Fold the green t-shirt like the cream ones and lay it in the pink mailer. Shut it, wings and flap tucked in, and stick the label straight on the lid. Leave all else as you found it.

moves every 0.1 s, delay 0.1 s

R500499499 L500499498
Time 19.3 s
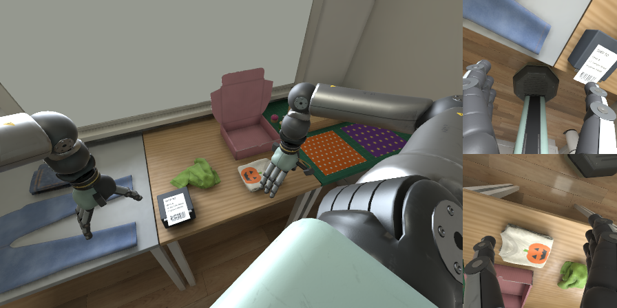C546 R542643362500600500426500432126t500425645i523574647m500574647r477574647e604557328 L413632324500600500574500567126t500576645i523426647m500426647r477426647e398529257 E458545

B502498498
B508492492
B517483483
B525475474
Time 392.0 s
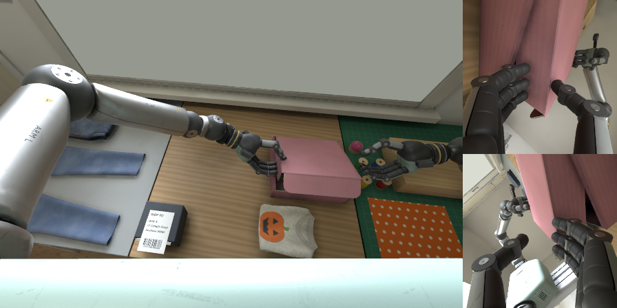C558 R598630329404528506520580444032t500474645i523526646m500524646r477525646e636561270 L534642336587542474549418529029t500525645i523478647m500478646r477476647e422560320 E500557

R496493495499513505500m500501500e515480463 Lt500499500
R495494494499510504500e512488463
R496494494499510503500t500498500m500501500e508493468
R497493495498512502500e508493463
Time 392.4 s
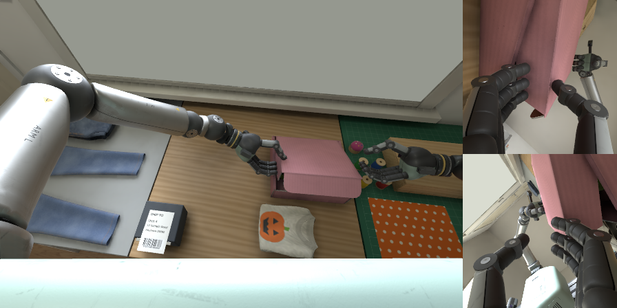C558 R597627329405520522503580441030t500476645i523524646m500523646r477523646e641553256 L534642336587542474549418529031t500526645i523478647m500477646r477476647e422560320 E500557

R495493494497514501500
R494493493497513500500
R494492492496512498500e501501457
R495492493495510495500e499495465
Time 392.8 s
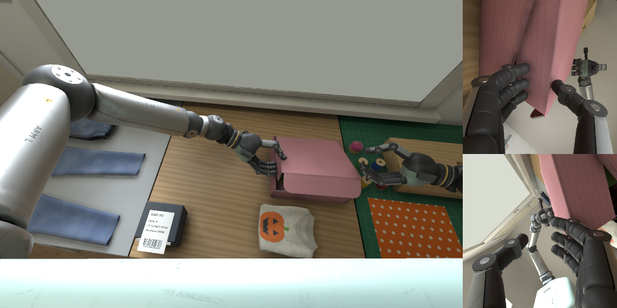C558 R595624327410518541488578439032t500474645i523524646m500524647r477524646e644552237 L534642337587542474549418529031t500526645i523478647m500477646r477476647e422560321 E500557

R495493493495509493500e498492471
R494492495496507492500e498491477
R494493494496505490500
R494493494497504487500
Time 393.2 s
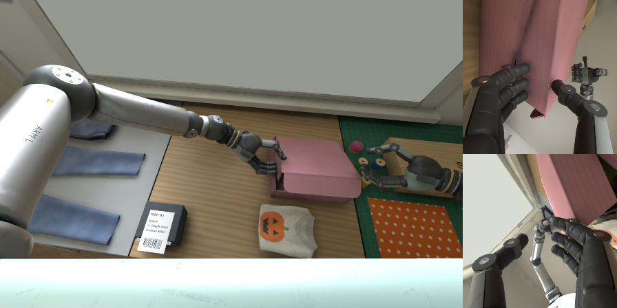C558 R593622325419529551487576436032t500474645i523524646m500524647r477524646e643549223 L534642337587542474549418529031t500526645i523478647m500477646r477476647e423560321 E500557

R493492494497502486500
R493493494497500485500
R493494494498498484500
R493494494499497483500
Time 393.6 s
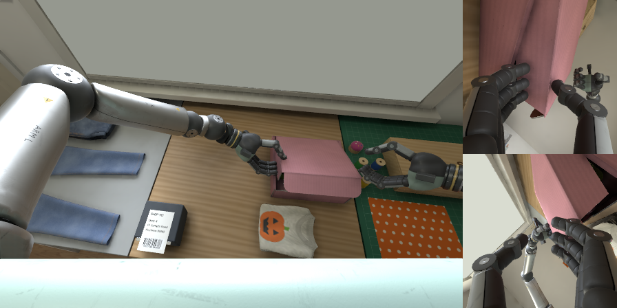C558 R591619322429547552500574433032t500474645i523524646m500524647r477524646e641545215 L534642337587542474549418529031t500526645i523478647m500477646r477476647e423560321 E500557

R492494494499497482500
R492494494499497482500
R492495494499496482500e502501502
R492495494500495482500
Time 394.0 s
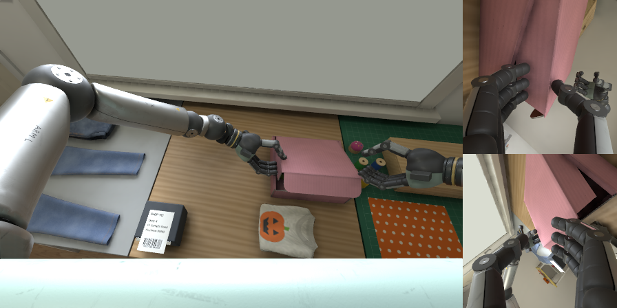C558 R589618320440563549520571432032t500474645i523524646m500524647r477524646e641542213 L534642337587542474549418529031t500526645i523478647m500477646r477476647e423560321 E500557

R492495494501495482500
R491496493500495482500
R492495493500496484500
R495497496501497491500
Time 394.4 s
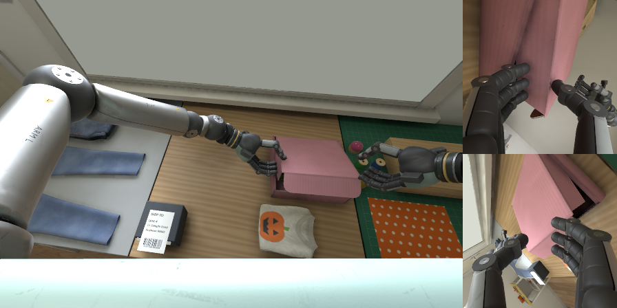C558 R586617317458579545546561435032t500474645i523524646m500524647r477524646e641543215 L534642337587542474549418529031t500526645i523478647m500477646r477476647e423560321 E500557

R498499498500499497500
hold
Li500498500m500499500
R498499499
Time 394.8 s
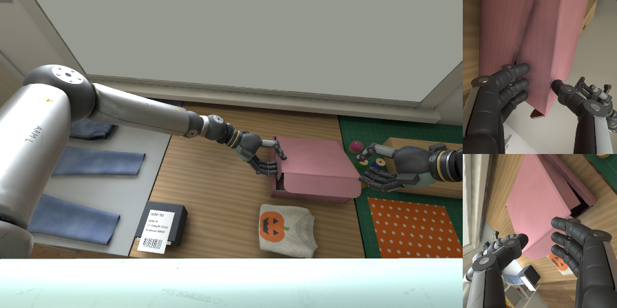C558 R585616316464582544552557437032t500474645i523524646m500524647r477524646e642542217 L534642337587542474549418529031t500526645i523478647m500477646r477476647e423560321 E500557

R496499501 L497499500 B500499499
R493499503500499500500 L493499501500499500500 B499498496
R491499505500498500500 L490499503501498500500 B498497493
R490499507 L488499503501498500500 B497496491
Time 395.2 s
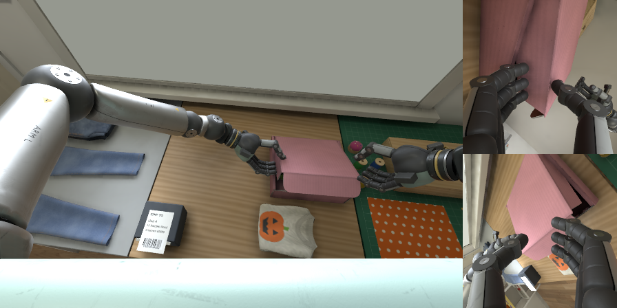C558 R584616317464582544552557437032t500474645i523524646m500524647r477524646e642543218 L533642337587542474549418529032t500526645i523476647m500476646r477476647e422560320 E500557

R487499509501498500500 L484499504500498500500 B497495489
R483499510501497500500 L482500505500497500500 B496494486
R480499512500497500500 L479500507500497500500 B496494484
R479499514500497500500 L477499507500497500500 B495493483
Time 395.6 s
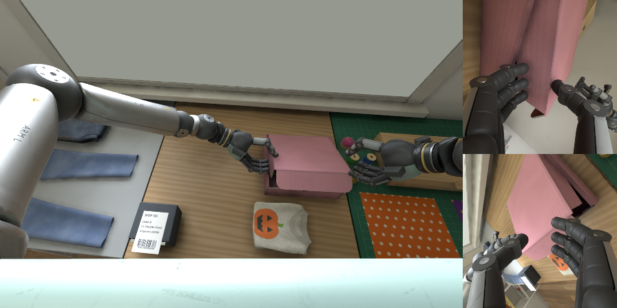C558 R579616321462582543554558439032t500474645i523524646m500524647r477524646e644544226 L527642339588542478548418531032t500526645i523476647m500476646r477476647e417559319 E500557

R477499515500496500500 L474499507500496500500 B495492481
R475498515500495500500 L472499507500496499500 B494491479
R474498515500496500500 L471499507500496499500 B494491478
R472499516500496500500 L470500507500496500500 B494490477
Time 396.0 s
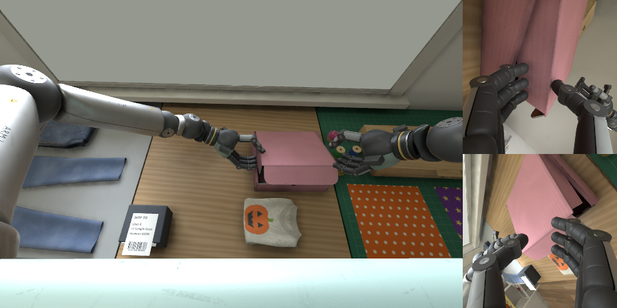C558 R569616328459582540558557442032t500474645i523524646m500524647r477524646e644546240 L516642343589542483545417533032t500526645i523476647m500476646r477476647e409558317 E500557

R470499516500495500500 L469500507500495500500 B494490477
R470499516500495500500 L468500507500495500500 B493490477
R470499516501495500500 L467499506500495500500e481494491 B493490477
R470499514501496500500 L469499504500496500500 B494490477
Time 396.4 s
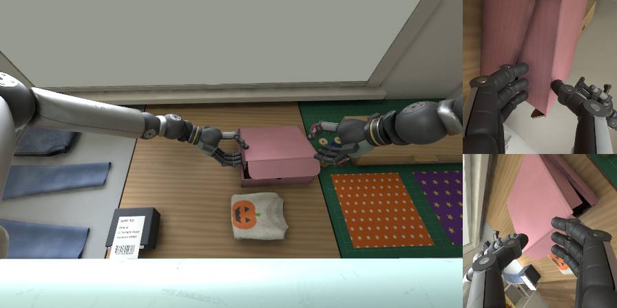C558 R557616335457582537562557446032t500474645i523524646m500524647r477524646e642548256 L503642346590542489543417536032t500526645i523476647m500476646r477476647e399557312 E500557

R471499513500496500500e488500536 L470499504500496500500 B494490478
R472499512500496500500 L471500505500496500500 B494491478
R474498511500496500500 L472500504500496500500 B494491479
R475499509500496500500 L474499502500496500500 B494492481
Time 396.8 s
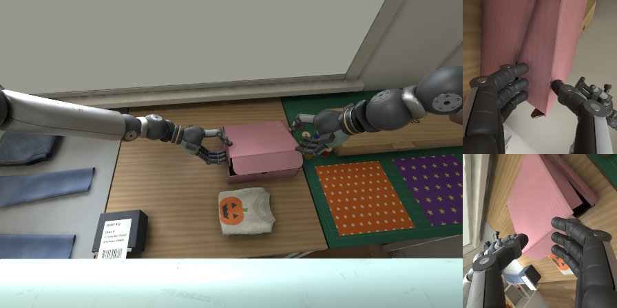C558 R544616341454582535565557450032t500474645i523524646m500524647r477524646e637549271 L490642349591542495540417539032t500526645i523476647m500476646r477476647e391554308 E500557

R477499509501496500500 L476499501500497500500 B495493483
R480499507501497500500 L480499501500497500500 B496494485
R482499506500498500500 L482500501500497500500 B497494486
R485499505500498500500 L485500500500498500500 B497495489
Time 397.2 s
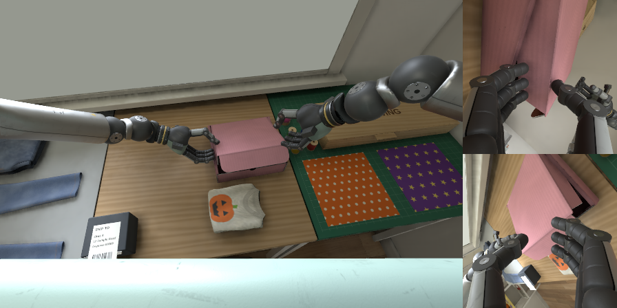C558 R535616345452582532568558454032t500474645i523524646m500524647r477524646e632550282 L480642350591542500538417542032t500526645i523476647m500476646r477476647e385554304 E500557

R488499504500498500500 L488499500t500499500 B497496491
R492499502 L492499500500499500500 B498497494
R495499500 L495500499 B499498496
R498499500 L498500499t500499500
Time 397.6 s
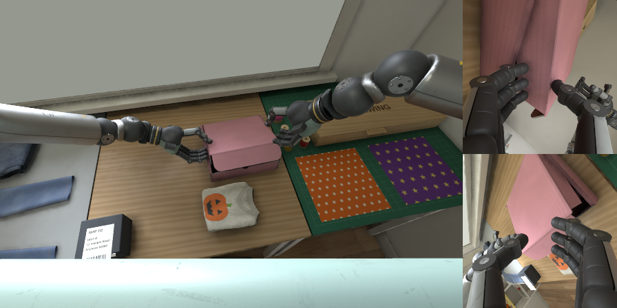C558 R529616347452582531569557456032t500474645i523524646m500524647r477524646e628551287 L475642351591542502537417542031t500525645i523476647m500476646r477476647e382553301 E500557

hold
hold
hold
hold
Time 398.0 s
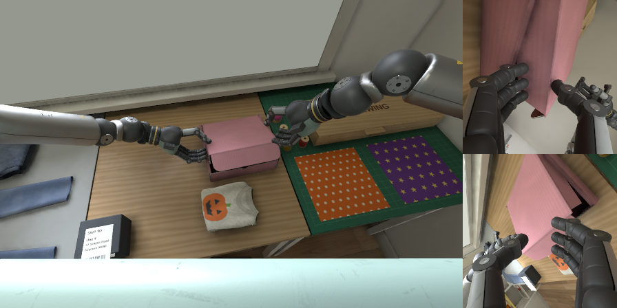C558 R529616347452582531569557456032t500474645i523524646m500524647r477524646e628551287 L475642351591542502537417543031t500526645i523476647m500476646r477476647e382553301 E500557

R500500493501503500500 L500499499
R499500487501506501500
R498500484501507502500
R497500484502507502500
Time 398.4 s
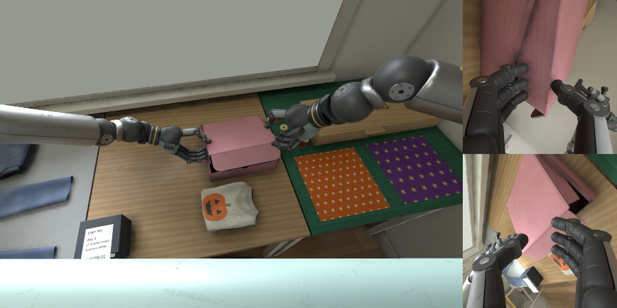C558 R529616344453581534566559452032t500474645i523524646m500524647r477524646e629551286 L475642350591542502537417543031t500525645i523476647m500476646r477476647e382553301 E500557

R496501485502508501500
R495502485501509501500
R492502485502509502500
R491502485502509502500
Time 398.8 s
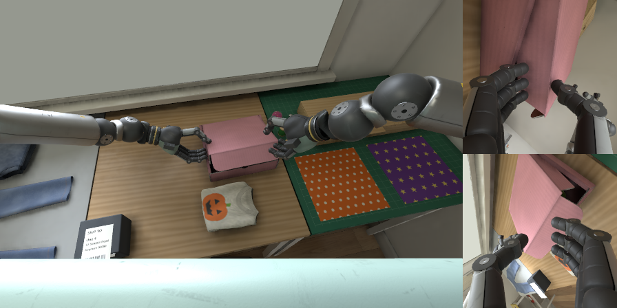C558 R527617338456579542558561446032t500474645i523524646m500524647r477524646e630552284 L474642351591542502537417543031t500525645i523476647m500476646r477476647e382553301 E500557

R489503486502510502500
R488503487502510502500
R486503488502511501500
R485504490502511501500
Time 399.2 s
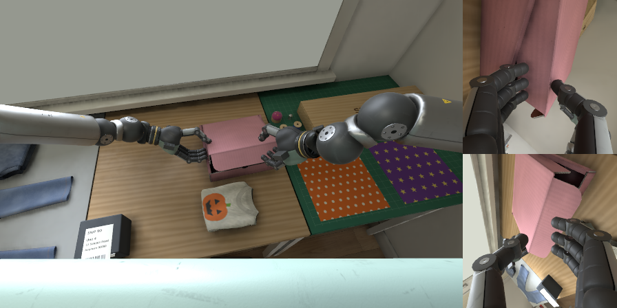C558 R523618333460576551547565440032t500474645i523524646m500524647r477524646e627555288 L474642351591542502537417543031t500525645i523476647m500476646r477476647e382553301 E500557

R482504493502511502500
R480504494502511502500e457496541
R475503495502511501500e437482551 Lt500499499
R470503497502511500500e417467555
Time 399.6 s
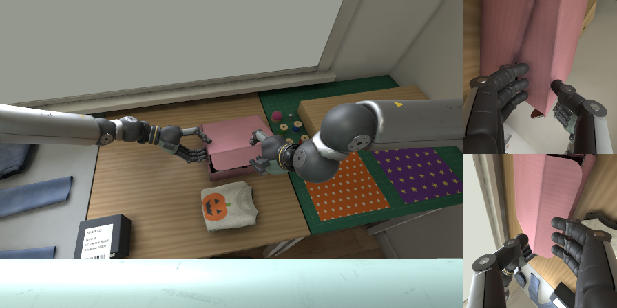C558 R515620330467574559535568435032t500474645i523524646m500524647r477524646e613555303 L474642351591542502537417543031t500525645i523476647m500476646r477476647e382553301 E500557

R468503498502511500500e406460546
R470504499501511501500e405456530 Le501502500
R473504499501510501500e411456515 Lt500499500
R480505500501510500500e426466503
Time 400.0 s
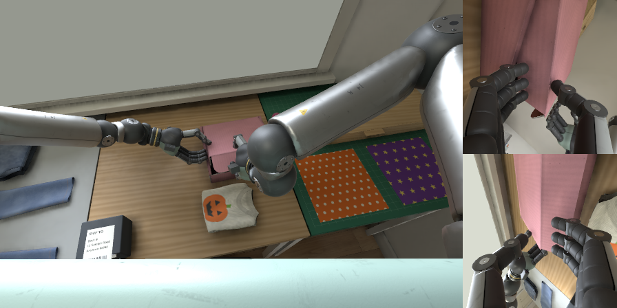C558 R502623330476572565525569432032t500474645i523524646m500524647r477524646e575540321 L475643350591542502537417543031t500525644i523476647m500476646r477476647e383553301 E500557

R485504501501509501500e446478498 Lt500499500
R491507502501507501500e462489496
R496511503e478495497 Lt500501501
R499514505500502500500e488497498
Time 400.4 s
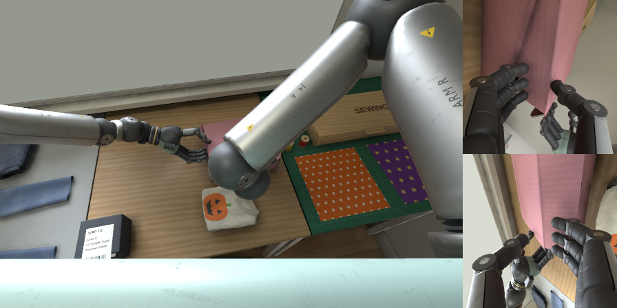C558 R497625332483571569517571431032t500474645i523524646m500524647r477524646e550529321 L475642351591542502537417543031t500525644i523476647m500476646r477476647e383553301 E500557

R500510503e495498499
hold
hold
hold
hold
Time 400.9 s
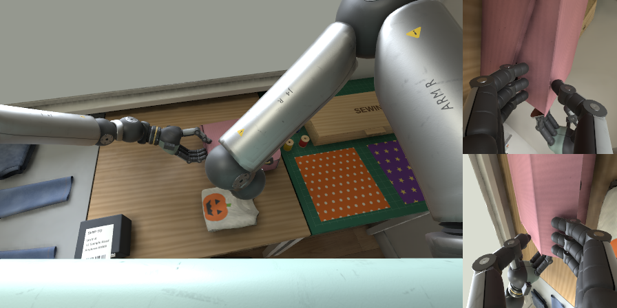C558 R496629333484571569516571431032t500474645i523524646m500524647r477524646e545528321 L475642350591542502537417543032t500526645i523476647m500476646r477476647e383553301 E500557

hold
hold
R503500498
hold
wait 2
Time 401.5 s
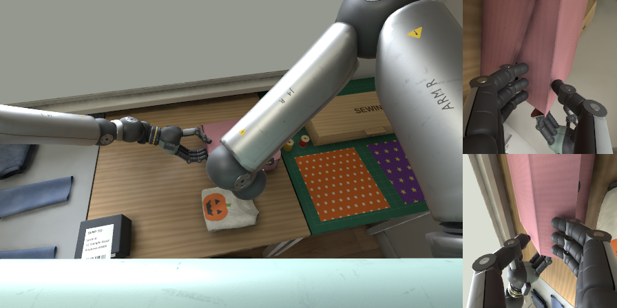C558 R497629333484571569516571431032t500474645i523524646m500524647r477524646e546528321 L475642351591542502537417543032t500526645i523476647m500476646r477476647e383553301 E500557

L494493497t500502500i500498500m500498500r500498500
L487488496t500501500i500499500r500499500e486495488
L486487496500500501500t500504500i500496500m500495500r500495500e486496487
L490489497500499502500t500507500i500493500m500493500r500493500e490496490
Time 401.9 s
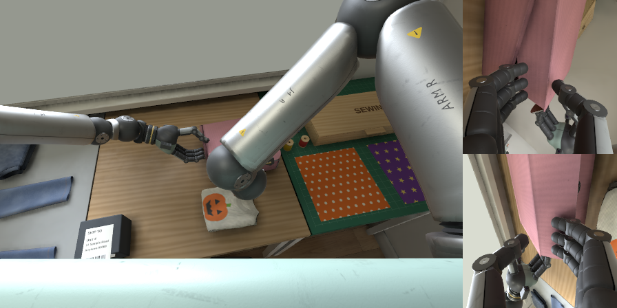C558 R497629333484571569516571431032t500474645i523524646m500524647r477524646e546528321 L472640350591542503537418543034t500527645i523475647m500475646r477475647e379552298 E500557

L493491501500498504500t500510500i500490500m500490500r500490500e493494493
L493493505500496506500t500511500i500489500m500489500r500489500e495492495
L493494510500496508500t500512500i500489500m500489500r500488500e496492496
L493493514500496508500t500512500i500489500m500489500r500489500e498494498
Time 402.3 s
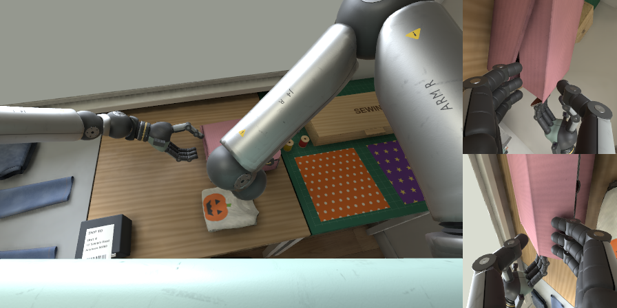C558 R497630333484571569516571431032t500474645i523524646m500524646r477524646e546528321 L468637351588547506540420544052t500535646i523465647m500465647r477466647e376549294 E500557

Ri500500501 L493495516500495509500t500509499e500495501
L495495518500494509500e501497502
Re502501501 L497497517500495509500e503499503
L498498516500495510500t500501500e505498506
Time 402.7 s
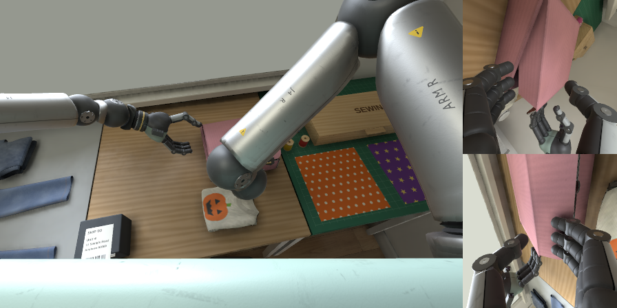C558 R497629333484571569516571431032t500474645i523524647m500524646r477524646e546527321 L464634358581558512546425548073t500546645i523455647m500455647r477455647e375546294 E500557

L499500516500494511500e508495509
L500501517500494511500
L501501519500494510500
L502504518500494511500
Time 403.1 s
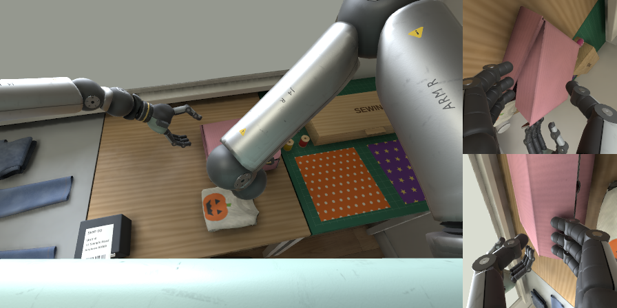C558 R497629333484571569516571431032t500474645i523524647m500524646r477524646e546528321 L463635366570569518553433552075t500547645i523455647m500455647r477455647e377544296 E500557

L503506518500494511500
Ri500501500 L503507518500494511500
L503508517500494511500
L503508516500494511500
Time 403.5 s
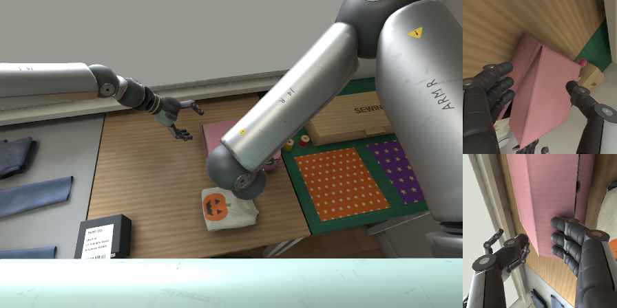C558 R497629333484571569516571431032t500474645i523523647m500524646r477524646e546528321 L463638374557579523558442557075t500547645i523455647m500455647r477455647e385542303 E500557

L504509514500494510500
Ri500501500 L505510511500494510500
L505511509500494510500
L505511507500495509500
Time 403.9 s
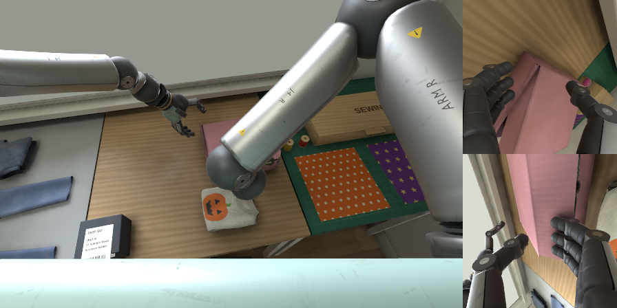C558 R497629333484571569516571431032t500474645i523524647m500524646r477524646e546528321 L464643381542587527561451563075t500547645i523455647m500455647r477455647e394541310 E500557

L504511504500495509500
L504511502500495508500
L504512500500497505500
L504514499
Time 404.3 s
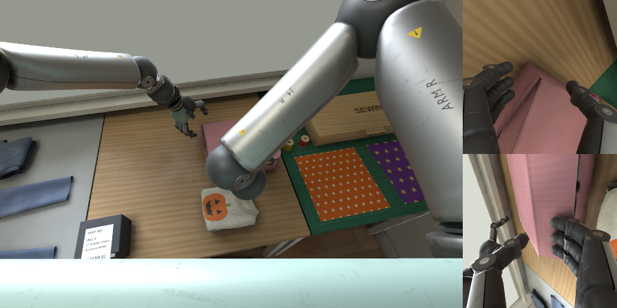C558 R497629333484571569516571431032t500474645i523524647m500524646r477524646e545528321 L465648384529591529561459567075t500547645i523455647m500455647r477455647e403542315 E500557

L503517498
L503519498
L503520497
L503519497
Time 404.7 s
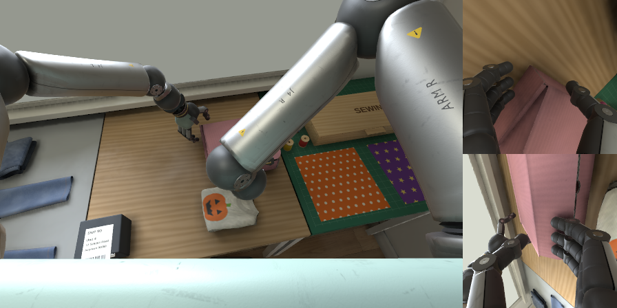C558 R497629333484571569516571431032t500474645i523524647m500524646r477524646e546528321 L466656383526592529561461568075t500547645i523455647m500455647r477455647e406546316 E500557

L502512497e508505503
Le505501502
hold
hold
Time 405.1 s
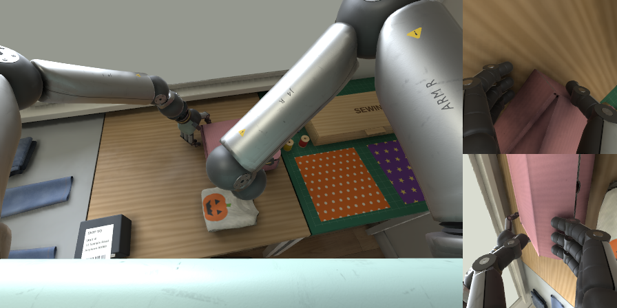C558 R497629333484571569516571431032t500474645i523524647m500524646r477524646e545528321 L467662383526592529561461568075t500547645i523455647m500455647r477455647e408549317 E500557

hold
hold
L501499499
L502499500
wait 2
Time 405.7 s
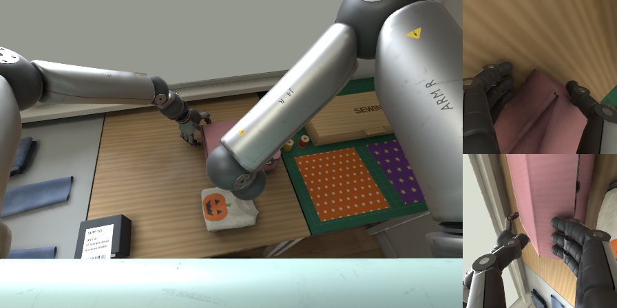C558 R497629333484571569516571431032t500474645i523524647m500524646r477524646e545528321 L467662383526592529561461568075t500547645i523455647m500455647r477455647e408549317 E500557

hold
R500501499e501499500 L501499498
R500502499e498496499 L501499497
R500503499e495495498 L501499497
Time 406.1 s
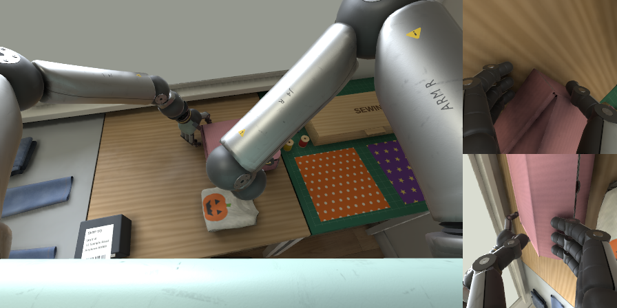C558 R497629333484571569516571431032t500474645i523524646m500524646r477524646e545528321 L468662383526592529561461568075t500547645i523455647m500455647r477455647e408549317 E500557

R500503499501500501500e494495498 L501499497e499505499
R501504500e496499499 L501499497e498507499
R500505500e500503501 L501499497e498507500
R501505500501500500500e501506501 Le501505499
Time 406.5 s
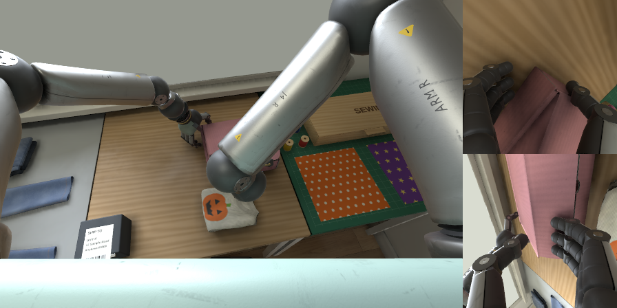C558 R496631333484570569516571432032t500474645i523524646m500524646r477524646e542526320 L468662382526592529561461568075t500548645i523455647m500455647r477455647e407551317 E500557

R501505500
R500505501 Lt500499500
R500505502501500500500m500501501
R500506502502500500500
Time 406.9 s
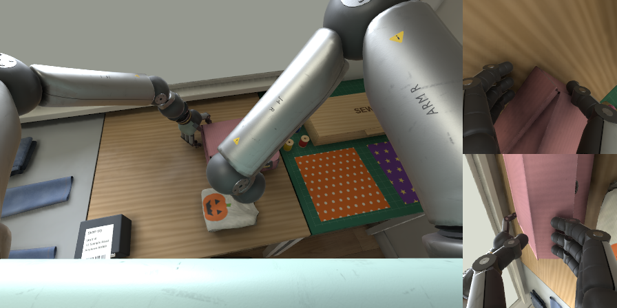C558 R496633333484570570516572432032t500474645i523524646m500524646r477524646e541528320 L468662382526592529561461569076t500548645i523455647m500455647r477455647e407551316 E500557

R500507502502500500500r500500501 Lt500498500
R500507502502500501500
R500506503502500501500
R500505503502500500500m500499500
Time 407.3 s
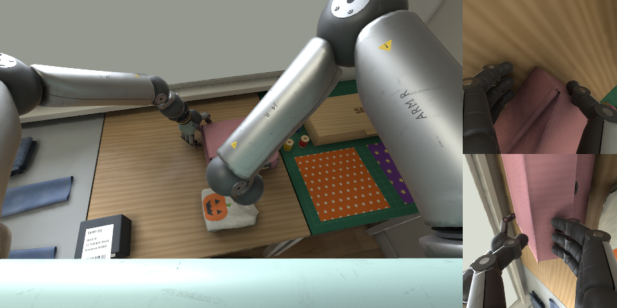C558 R496636334483568571516573433033t500474645i523524647m500525647r477524647e540531320 L468662382526592529561461569075t500548645i523455647m500455647r477455647e407551316 E500557

R500505503502500500500r500499500
R500505504502500501500 Lt500497500
R500504504502501501500m500498499e506512503
R500503504503501500500
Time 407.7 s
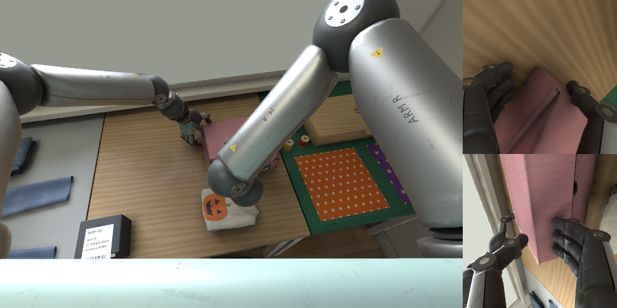C558 R496639335482567572516574435033t500474645i523524647m500525647r477525647e539533321 L468661382526592529561461569075t500548645i523455647m500455647r477455647e407551316 E500557

R501503503r500499500
R500502503
R500502504
R500502504502501501500
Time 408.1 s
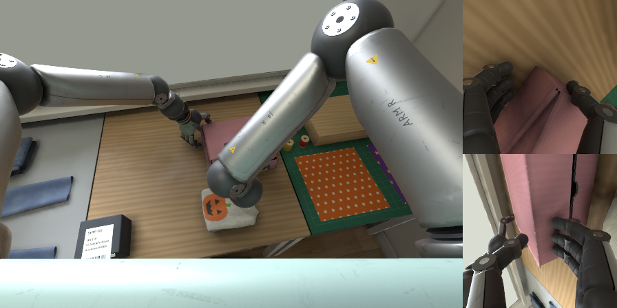C558 R496640336483566573515575436032t500474645i523524647m500524646r477525646e540536321 L468662382526592529561461569075t500548645i523455647m500455647r477455647e407551316 E500557

R500502503r500498500 Lt500496500
R501501502502500500500m500498500
hold
hold
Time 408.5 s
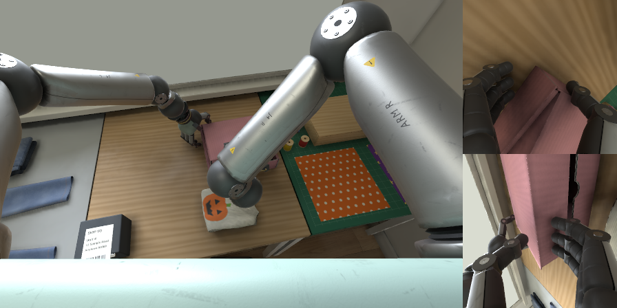C558 R495641337482565574515576437032t500474645i523524647m500524646r477525646e540537321 L468661382526592529561461569075t500548645i523455647m500455647r477455647e407551316 E500557

hold
hold
R500500502
R500500503
R500500504 Lt500496499
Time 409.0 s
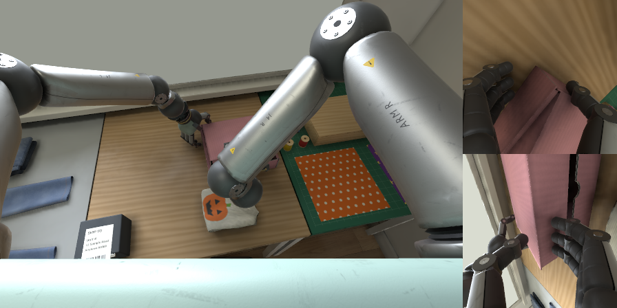C558 R495641337482565574515576437032t500474645i523524647m500524646r477524646e540538321 L468661382526592529561461569075t500548645i523455647m500455647r477455647e407551316 E500557

R500500504m500499500
R500501504r500498501
Lt500496500
R500501502
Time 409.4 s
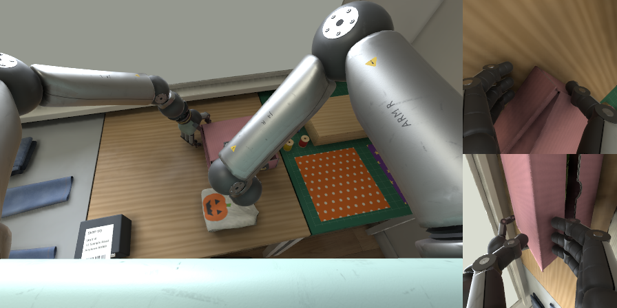C558 R495641338482565574515576437032t500474645i523524647m500524646r477524647e541537321 L468662382526592529561461569074t500547644i523455647m500455647r477455647e407551316 E500557

R500502502
R500503501
R500504501r500497500 Lt500497500
R500504501
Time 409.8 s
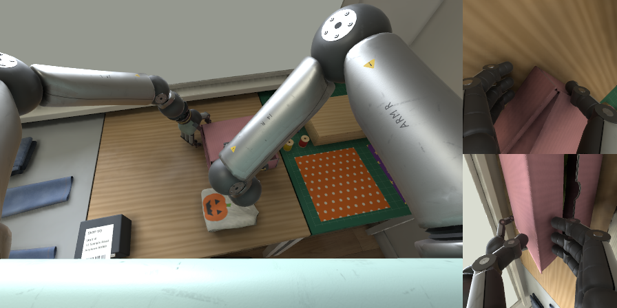C558 R495643338482565574515576437031t500474645i523524647m500523646r477524647e540538321 L468662382526592529561461569074t500546645i523455647m500455647r477455647e407551316 E500557

R501504500m500500501
R501504500r500498499
R501503500r500498499 Lt500497501
R501503499 Lt500498501
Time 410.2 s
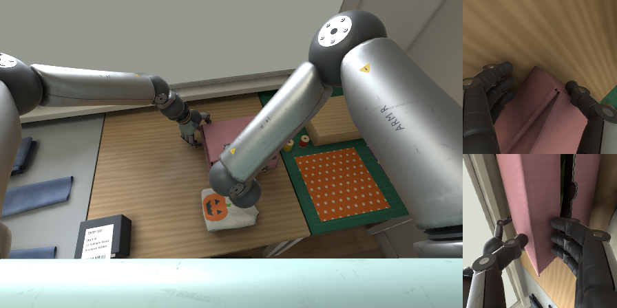C558 R495644338482565574515576437032t500474645i523524647m500524647r477524647e540540321 L468662382526592529561461569074t500547645i523455647m500455647r477455647e407551316 E500557

R501503499t500501500
R501503500
R501502500m500500499e507507502
R501501500
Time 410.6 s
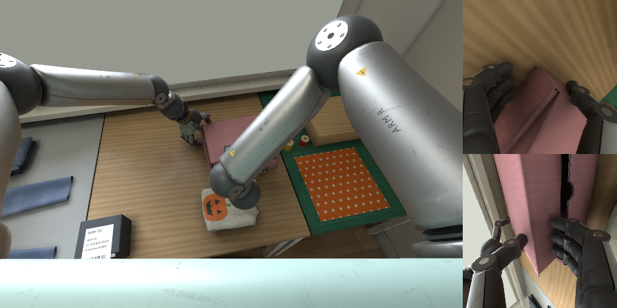C558 R495646338482565574515576437032t500474645i523524647m500524647r477524646e540541321 L468661382526592529561461569074t500547645i523455647m500455647r477455647e407551316 E500557

hold
Rt500502500 Lt500497500
hold
Rt500501500i500499500m500499500r500499500
R501500500499501500500t500504499i500498500r500498500 Lt500498499
